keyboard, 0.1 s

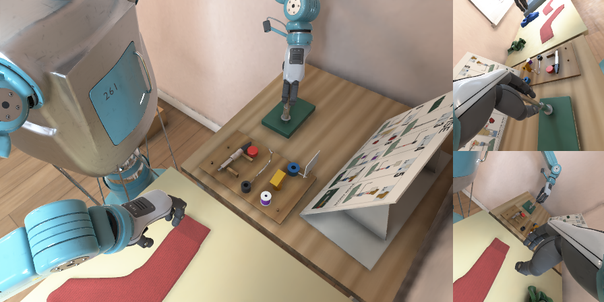R -155 531 231, 0 100 0, 65 0 76, 41, tips 15 19 124, 24 74 126, 6 75 125. L 131 608 645, 0 100 1, 11 -1 99, 16, tips 14 -31 124, 24 -62 126, 6 -63 125. Base. Camera 1507, -5 79 60, 100 7 0

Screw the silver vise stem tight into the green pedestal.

L> r1 q7 z3 index -1 2 1
